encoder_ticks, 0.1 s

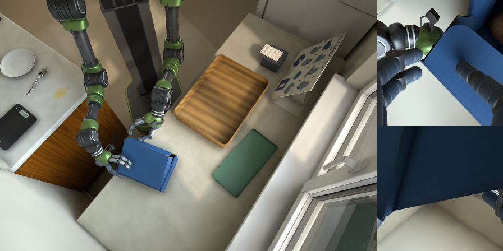R joints 13 16 88 14 -69 -77, 711 -226 910, 67 64 -37, -14 61 78, 96, tips 0 -57 145, 12 56 147, -12 56 147. L joints -24 12 106 7 -73 -77, 580 -120 990, 27 -89 -38, 60 46 -66, 37, tips 0 26 145, 12 -28 147, -12 -28 147. Torso joints 613. Base. Camera 1046 44 2120, -36 8 -93, 28 96 -3
2191,2229,3048,2210,1267,1172,96,0,-57,145,12,56,147,-12,56,147,1777,2180,3255,2125,1213,1172,37,0,26,145,12,-28,147,-12,-28,147,613,0,0,2048

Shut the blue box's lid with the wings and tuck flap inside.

2186,2217,3057,2200,1296,1148,95,0,-57,145,12,55,147,-12,56,147,1777,2170,3225,2127,1252,1168,43,0,32,146,12,-27,147,-12,-27,147,613,0,0,2048
